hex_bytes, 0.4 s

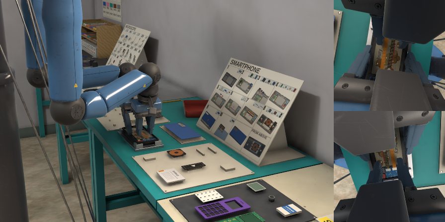R -79 535 1438, -10 97 23, 91 -1 42, 31. L -95 543 1472, 24 82 -53, -91 0 -41, 70. Base. Camera 585, 0 31 95, 100 0 0

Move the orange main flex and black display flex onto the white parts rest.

7E580583E800800800AAB800800800800800800406800800800
